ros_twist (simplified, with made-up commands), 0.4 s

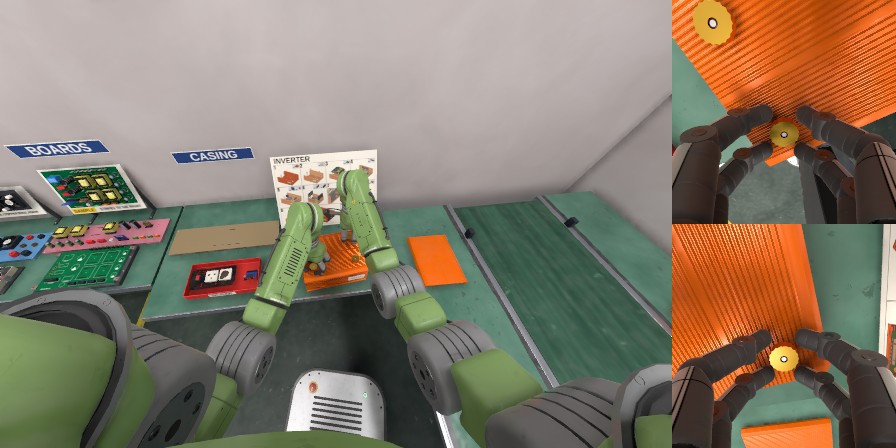R 590 20 922, 0 0 -100, 100 7 0, 19, tips 19 -17 147, 18 17 147, -18 16 147, -18 -17 147. L 451 128 922, 0 0 -100, -20 -98 0, 19, tips 19 17 147, 18 -18 147, -18 -18 147, -18 17 147. Base. Head 7 52. Camera 108 10 1601, 61 7 -79, 12 -99 0

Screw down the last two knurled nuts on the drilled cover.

right_twist: {linear: {x: 0.001, y: 0.001, z: 0.032}, angular: {x: 0.00, y: 0.00, z: 0.00}}
right_gripper: {position: 0.036}
right_thumb: {thumb_x: 0.000, thumb_y: -0.026, thumb_z: 0.000}
right_index: {index_x: 0.000, index_y: 0.027, index_z: 0.000}
right_middle: {middle_x: 0.000, middle_y: 0.029, middle_z: 0.000}
right_ring: {ring_x: 0.000, ring_y: -0.027, ring_z: 0.001}
left_twist: {linear: {x: -0.002, y: 0.001, z: 0.030}, angular: {x: 0.00, y: 0.00, z: 0.00}}
left_gripper: {position: 0.036}
left_thumb: {thumb_x: 0.000, thumb_y: 0.027, thumb_z: 0.000}
left_index: {index_x: 0.000, index_y: -0.027, index_z: -0.001}
left_middle: {middle_x: 0.000, middle_y: -0.028, middle_z: 0.000}
left_ring: {ring_x: 0.000, ring_y: 0.028, ring_z: 0.000}
cmd_vel: {linear: {x: 0.000, y: 0.000}, angular: {z: 0.000}}
head: {pan: 0.00, tilt: 0.00}
